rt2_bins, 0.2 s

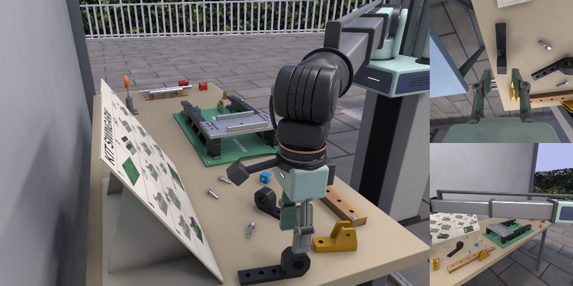R 771 648 889, -1 0 -100, -15 -99 0, 42. Base. Camera 1010 989 1237, -28 -86 -43, -95 32 -3

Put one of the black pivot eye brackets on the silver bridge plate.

0 128 127 118 127 128 126 144 128 128 128
